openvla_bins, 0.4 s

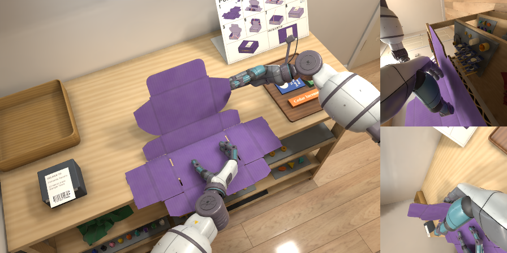R 133 -137 1058, -90 36 -26, -30 -6 95, 84, tips 22 13 157, 29 113 158, 6 122 155. L 68 101 1105, -45 -47 76, -87 43 -24, 91, tips 21 -2 153, 27 -113 154, 6 -114 155. Base. Camera 1808, -5 -54 -84

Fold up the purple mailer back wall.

156 175 85 144 121 132 161 128 128 128 128 128 128 128 128 128 128 128 128 128 128 128 198 128 128 128 131 127 128 128 128 128 128 128 128
